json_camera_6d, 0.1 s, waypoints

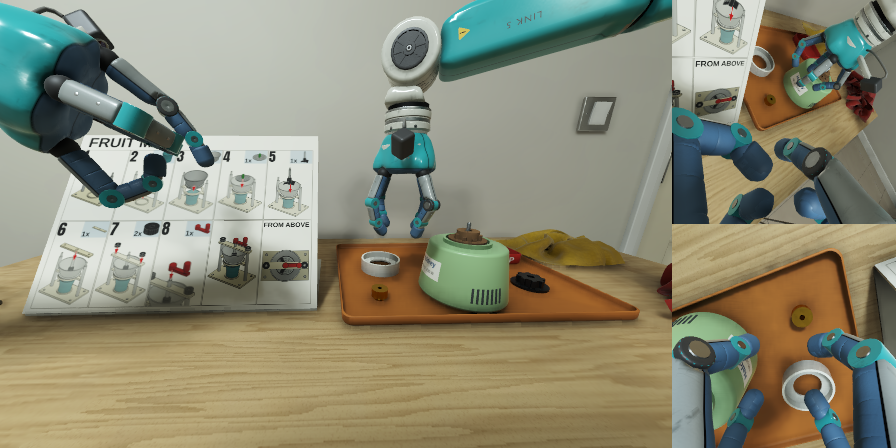R 95 1 336, -1 97 23, -45 -21 87, 51, tips 0 -32 123, 32 0 123, 0 32 123, -32 0 123. L -126 -61 207, 73 34 60, 40 -92 4, 6, tips 0 0 123, 19 0 91, 0 -19 91, -19 0 91. Base. Camera 206, 0 -97 -24
{"right": {"position": [0.095, 0.001, 0.336], "rotation": [-0.893, 0.101, -0.439, -0.450, -0.212, 0.867], "gripper": 0.051, "thumb": [0.000, -0.032, 0.123], "index": [0.032, 0.000, 0.123], "middle": [0.000, 0.032, 0.123], "ring": [-0.032, 0.000, 0.123]}, "left": {"position": [-0.126, -0.061, 0.207], "rotation": [-0.561, -0.209, 0.801, 0.396, -0.917, 0.038], "gripper": 0.006, "thumb": [0.000, 0.000, 0.123], "index": [0.019, 0.000, 0.091], "middle": [0.000, -0.019, 0.091], "ring": [-0.019, 0.000, 0.091]}, "base": [0.000, 0.000, 0.000]}

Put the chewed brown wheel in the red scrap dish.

{"right": {"position": [0.199, -0.023, 0.345], "rotation": [-0.921, 0.091, -0.379, -0.390, -0.216, 0.895], "gripper": 0.051, "thumb": [0.000, -0.032, 0.123], "index": [0.031, 0.000, 0.123], "middle": [0.000, 0.032, 0.123], "ring": [-0.032, 0.000, 0.123]}, "left": {"position": [-0.126, -0.061, 0.206], "rotation": [-0.561, -0.209, 0.801, 0.396, -0.917, 0.039], "gripper": 0.006, "thumb": [0.000, -0.001, 0.124], "index": [0.019, 0.000, 0.091], "middle": [0.000, -0.020, 0.092], "ring": [-0.019, 0.000, 0.091]}, "base": [0.000, 0.000, 0.000]}
